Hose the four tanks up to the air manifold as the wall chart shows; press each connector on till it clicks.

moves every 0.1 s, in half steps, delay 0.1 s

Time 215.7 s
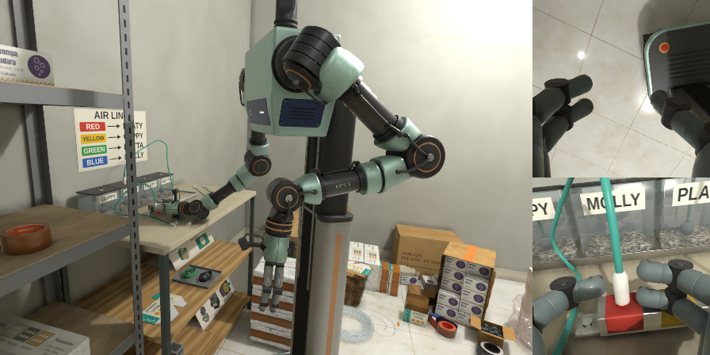C512 R380607573407506536536504593023t500480629i512519630m488519630e494551557 L506604404489599490493509599050t500535646i512467647m488467647e587524424

Rm500500501
hold
hold
R501500502
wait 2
R500500500
hold
R513498494m500501500
R537498485
R563494479499492498500
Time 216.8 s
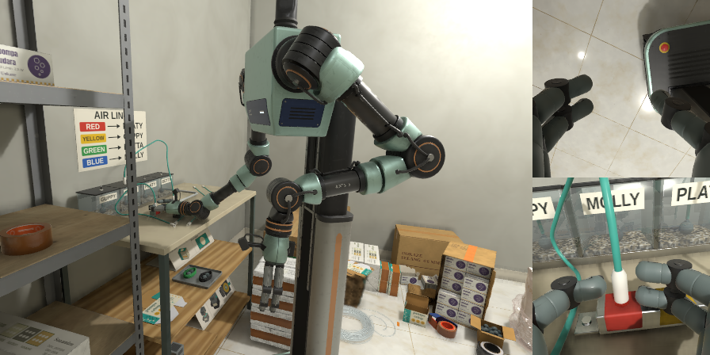C512 R381607573407506536537504593022t500480629i512519630m488519631e495551557 L506604404489599490493509599050t500535646i512467647m488467647e587524424

R585490473493480495500
R577488474488466486500
R549488474482452476500
R516488469480446467500
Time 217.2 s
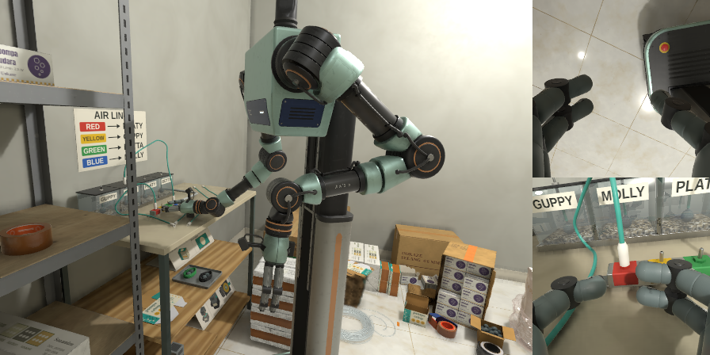C512 R397606567403513523524507597022t500480629i512519630m488519631e511545564 L506604403489599490494509599050t500535646i512467647m488467647e587524424

R492486460482446463500
R481484453486452462500
R482484450490458464500
R487486456493468470500
